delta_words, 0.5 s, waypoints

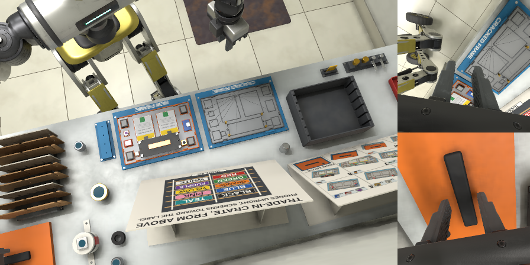R -559 951 -79, 0 100 0, -23 0 97, 38. L 57 789 503, 0 100 0, 58 0 -81, 25. Base. Camera 989, -2 96 29, 100 2 0

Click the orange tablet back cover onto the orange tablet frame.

R down 22 tipaway 0 L right 0 tipaway 0 B500500500
